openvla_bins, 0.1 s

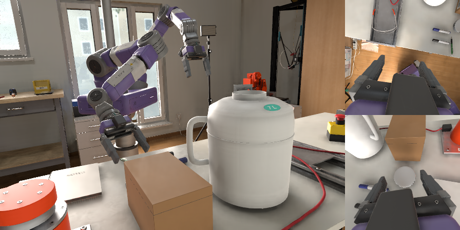R -123 112 680, 55 72 -42, -75 21 -63, 94. L 118 -186 1021, 20 98 -9, -90 15 -42, 94. Camera 1134, -5 -97 -22

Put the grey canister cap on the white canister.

132 133 125 127 126 129 255 128 128 128 128 128 128 255
